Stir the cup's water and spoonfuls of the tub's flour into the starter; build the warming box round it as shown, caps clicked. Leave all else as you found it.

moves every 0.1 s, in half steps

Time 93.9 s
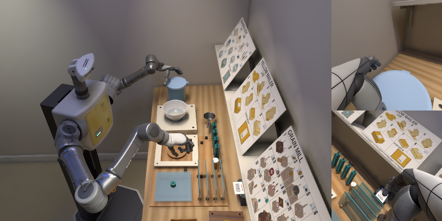C539 R501766506517599504595483524039t514523634i526579635m507579635r489544571e410750436 L496813726533589468436496423104t506539615i525358612m507357613r489357608e386812709

L517480479525496526500
L516482478524496527500
L515484481524496527500
L512488486522498526500
L507492489520498522500
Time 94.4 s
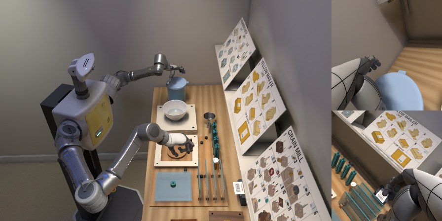C539 R501766506517599504596483524039t514523634i526579635m507579635r489544571e410750436 L499810722510599490440498420104t506539615i525358612m507357613r489357608e399799719

L502494493516498518500
L499498496510498513500
L498498497506498508500
hold
hold
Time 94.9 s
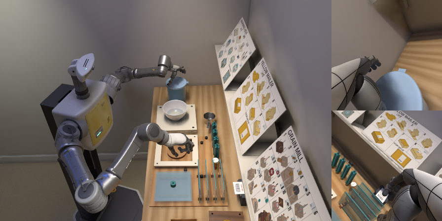C539 R501766506517599504595483524039t514523634i526579635m507579635r489544571e409750436 L500810721500600500442500419104t506539615i525358612m507357613r489357608e404793722

L497500500
L497510500
L496520498
L496526498
L496530498
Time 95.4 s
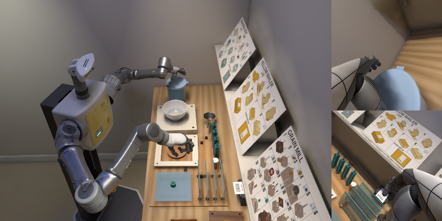C539 R501766506517599504596483524039t514523634i526579635m507579635r489544571e409750436 L500814721500600500441500419104t506539615i525358612m507357613r489357608e403795721

L497526500
L497518500
hold
L499500498
hold
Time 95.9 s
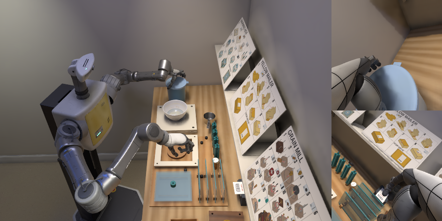C539 R501766506517598504595483524039t514523634i526579635m507579635r489544571e409750436 L500818721500600499441499419104t506539614i525358612m507357613r489357608e402797720

Lt500498502i500503504m500504504r500504504
Lt500497502i500505505m500505505r500505505
Lm500505505r500505505
Li500506505m500505505r500505505
Lt500495503i500505505m500505505r500505504
